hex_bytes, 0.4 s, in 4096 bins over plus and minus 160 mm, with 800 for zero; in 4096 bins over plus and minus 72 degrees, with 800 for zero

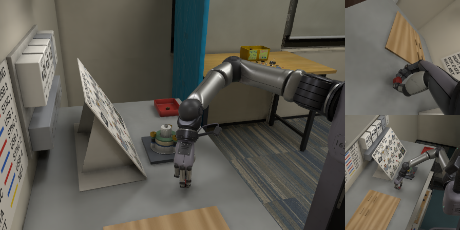R 56 522 652, -1 100 0, -20 0 -98, 11, tips 13 26 104, 21 49 105, 6 49 105, -8 34 48. Base. Camera 546, 2 43 90, 100 -4 0

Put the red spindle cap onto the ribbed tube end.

8017F972D800800800FFF80080080080080080080080080080080D7F8800800800
